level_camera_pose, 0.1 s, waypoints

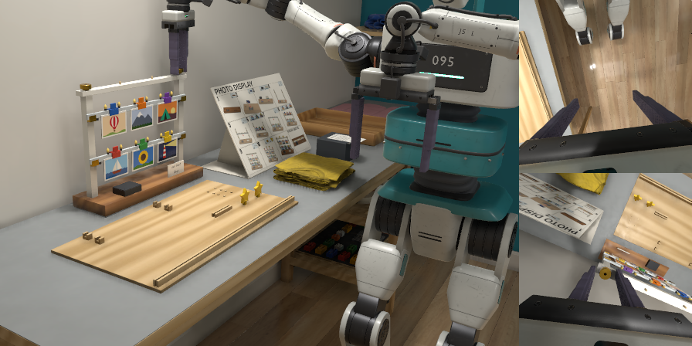R -228 245 1682, -1 100 1, -28 1 -96, 48. L 259 311 1054, 0 100 0, 85 0 -53, 128. Base. Camera 574, 1 31 95, 100 -3 0
R443561670499600501472501404048 L565578514500600500585500447128 B500500500

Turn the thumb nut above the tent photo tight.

R443561671499600501471501404008 L565578513
